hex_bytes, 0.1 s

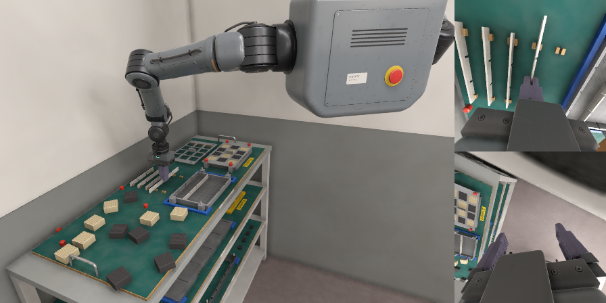R 389 257 1376, 0 100 0, 98 0 18, 94. L -282 618 1108, 0 100 0, 91 0 -41, 2. Base. Camera 656, -1 41 91, 100 3 0

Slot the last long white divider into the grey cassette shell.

8008008008008008000007F7842769800800800FEF800800800
